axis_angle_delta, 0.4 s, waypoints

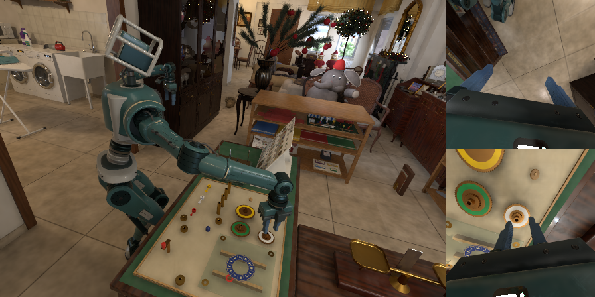R 382 -658 63, 1 0 -100, 99 -17 1, 34. L 300 360 242, -1 0 -100, -9 100 0, 110. Base. Camera -107 -1097 714, 44 76 -47, 89 -46 9

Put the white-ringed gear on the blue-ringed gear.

right position: -0.8 0.4 -2.3; rotation: 0.71 0.05 0.70 0.6
left position: 0.0 0.0 0.0
base: 0.0 0.0 0.0
